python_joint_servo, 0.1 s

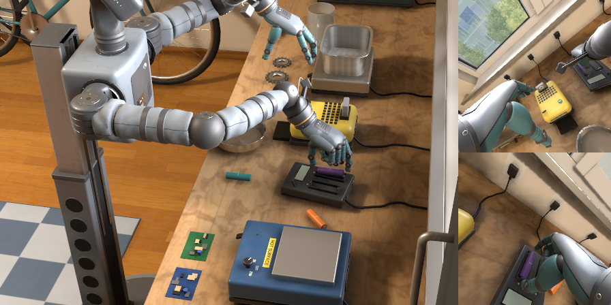R joints 92 8 -99 71 -125 73 -100, 583 9 932, 4 -1 -100, 99 -16 5, 50, tips 15 2 124, 15 91 126, 6 44 74, -10 40 66, -21 39 59. L joints 89 58 -53 115 -106 101 -131, 443 216 1105, 0 0 -100, -100 0 0, 96, tips 15 12 123, 21 -106 124, 4 -106 125, -13 -107 122, -28 -104 102. Torso joints 710. Camera 728 -1485 2102, -21 77 -60, 97 23 -5
right.servo_j([1.601, 0.145, -1.721, 1.245, -2.187, 1.270, -1.737])
right.gripper.move(0.050)
right.move_thumb(0.015, 0.002, 0.124)
right.move_index(0.015, 0.091, 0.126)
right.move_middle(0.006, 0.044, 0.074)
right.move_ring(-0.010, 0.040, 0.066)
right.move_little(-0.021, 0.039, 0.059)
left.servo_j([1.547, 1.017, -0.918, 2.011, -1.852, 1.762, -2.287])
left.gripper.move(0.096)
left.move_thumb(0.015, 0.012, 0.123)
left.move_index(0.021, -0.106, 0.124)
left.move_middle(0.004, -0.106, 0.125)
left.move_ring(-0.013, -0.107, 0.122)
left.move_little(-0.028, -0.104, 0.102)
torso.move(0.710)

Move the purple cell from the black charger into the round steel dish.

right.servo_j([1.583, 0.146, -1.732, 1.243, -2.203, 1.255, -1.724])
right.gripper.move(0.034)
right.move_thumb(0.016, 0.019, 0.124)
right.move_index(0.016, 0.076, 0.126)
right.move_middle(0.006, 0.044, 0.072)
right.move_ring(-0.010, 0.040, 0.064)
right.move_little(-0.021, 0.039, 0.058)
